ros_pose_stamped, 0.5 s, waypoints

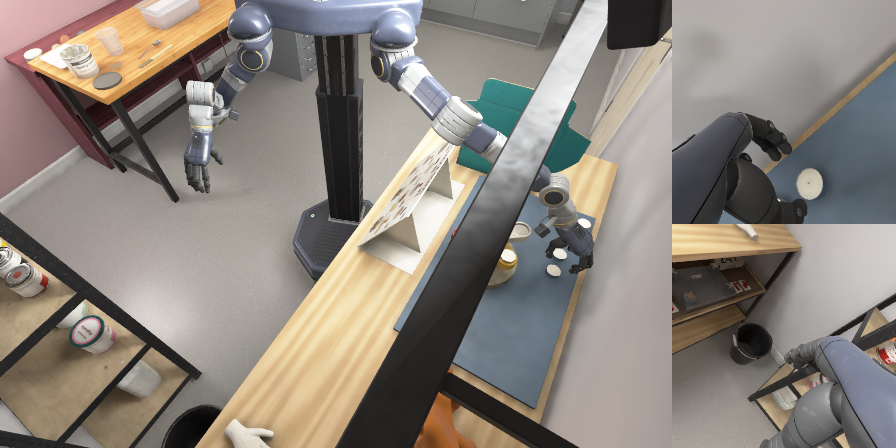R 405 -281 201, 0 0 -100, 100 0 0, 96, tips 15 -12 123, 21 106 124, 4 106 125, -13 107 122, -28 104 102. L 446 754 77, 0 0 -100, -47 -88 0, 50, tips 15 -14 124, 24 -79 126, 6 -80 125, -10 -40 66, -21 -39 59. Base. Camera 1098 311 1021, -57 -18 -80, -22 97 -6
right_pose: {position: {x: 0.4053, y: -0.2810, z: 0.2006}, orientation: {x: -0.707, y: -0.707, z: 0.001, w: 0.001}}
right_gripper: {position: 0.0960}
right_thumb: {thumb_x: 0.0149, thumb_y: -0.0120, thumb_z: 0.1231}
right_index: {index_x: 0.0211, index_y: 0.1056, index_z: 0.1242}
right_middle: {middle_x: 0.0039, middle_y: 0.1063, middle_z: 0.1253}
right_ring: {ring_x: -0.0126, ring_y: 0.1067, ring_z: 0.1216}
right_little: {little_x: -0.0282, little_y: 0.1044, little_z: 0.1022}
left_pose: {position: {x: 0.4463, y: 0.7544, z: 0.0775}, orientation: {x: 0.970, y: -0.243, z: -0.002, w: 0.001}}
left_gripper: {position: 0.0503}
left_thumb: {thumb_x: 0.0145, thumb_y: -0.0141, thumb_z: 0.1241}
left_index: {index_x: 0.0235, index_y: -0.0790, index_z: 0.1255}
left_middle: {middle_x: 0.0060, middle_y: -0.0797, middle_z: 0.1254}
left_ring: {ring_x: -0.0097, ring_y: -0.0402, ring_z: 0.0661}
left_little: {little_x: -0.0215, little_y: -0.0391, little_z: 0.0590}
base: {forward: 0.0000, left: 0.0000, turn_left: 0.000}

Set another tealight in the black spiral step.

right_pose: {position: {x: 0.4054, y: -0.2814, z: 0.2008}, orientation: {x: -0.707, y: -0.707, z: 0.000, w: 0.001}}
left_pose: {position: {x: 0.4468, y: 0.7536, z: 0.0330}, orientation: {x: 0.970, y: -0.242, z: 0.000, w: 0.000}}
left_gripper: {position: 0.0504}
left_thumb: {thumb_x: 0.0146, thumb_y: -0.0139, thumb_z: 0.1241}
left_index: {index_x: 0.0235, index_y: -0.0788, index_z: 0.1255}
left_middle: {middle_x: 0.0060, middle_y: -0.0800, middle_z: 0.1254}
left_ring: {ring_x: -0.0097, ring_y: -0.0407, ring_z: 0.0658}
left_little: {little_x: -0.0214, little_y: -0.0391, little_z: 0.0587}
base: {forward: 0.0002, left: -0.0001, turn_left: 0.000}
